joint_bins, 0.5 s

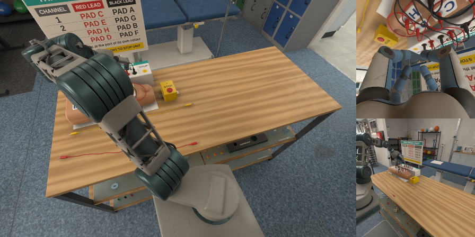R joints -57 23 21 89 54 42 -15, 625 199 1053, 49 -40 -78, 87 13 48, 35, tips 0 -27 158, 28 0 157, 0 27 158, -27 0 158. Torso joints 565. Base. Head -18 56. Camera 8 141 1526, 53 -17 -83, -31 -95 0

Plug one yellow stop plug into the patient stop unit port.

132 132 116 171 141 116 70 57 128 128 128 128 128 128 128 128 128 128 128 128 128 128 128 128 128 128
